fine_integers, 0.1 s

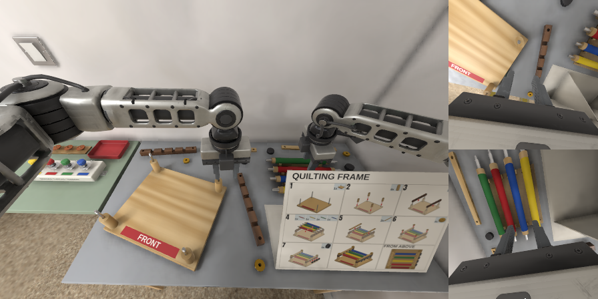R 461 -283 161, 10 -18 -98, -99 3 -11, 38. L 384 -6 200, 2 -2 -100, 5 -100 2, 38. Base. Head 0 45. Camera 121 0 560, 71 0 -71, 0 -100 0
46099,-28327,16069,21222,-22186,3151,3762,38382,-587,19996,31182,771,332,3805,0,0,0,-15,7860

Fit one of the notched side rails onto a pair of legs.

46114,-28313,16118,21237,-22192,3140,3762,39294,-6012,19897,31280,2553,87,3805,-14,-2,2,-11,7859
